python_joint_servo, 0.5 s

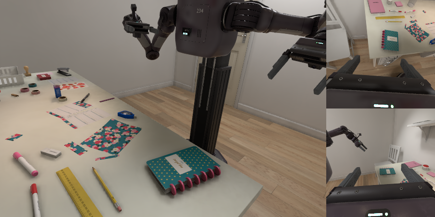R joints -12 39 30 144 -64 28 -119, 345 -101 362, 26 96 -7, 97 -25 6, 110. L joints 99 135 -81 122 -67 22 -107, 317 512 278, 66 -18 -73, -22 -97 4, 110. Torso joints 674. Camera 897 636 403, -62 -66 -42, -74 67 5
right.servo_j([-0.211, 0.672, 0.528, 2.508, -1.121, 0.493, -2.084])
right.gripper.move(0.110)
left.servo_j([1.734, 2.359, -1.410, 2.123, -1.175, 0.379, -1.873])
left.gripper.move(0.110)
torso.move(0.674)

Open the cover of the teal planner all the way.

right.servo_j([-0.209, 0.674, 0.526, 2.507, -1.121, 0.492, -2.082])
left.servo_j([1.722, 2.355, -1.441, 2.159, -1.142, 0.329, -1.912])
left.gripper.move(0.100)
